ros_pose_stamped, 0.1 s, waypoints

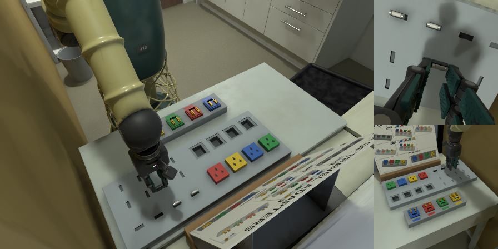R 751 -242 100, 0 0 -100, -3 -100 0, 24. Camera 1062 -315 705, -55 32 -77, 55 84 -4
pose: {position: {x: 0.7508, y: -0.2423, z: 0.1002}, orientation: {x: 1.000, y: -0.016, z: -0.002, w: 0.002}}
gripper: {position: 0.0241}

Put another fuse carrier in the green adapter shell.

pose: {position: {x: 0.6868, y: -0.1924, z: 0.1025}, orientation: {x: 1.000, y: -0.016, z: 0.003, w: 0.001}}
gripper: {position: 0.0002}
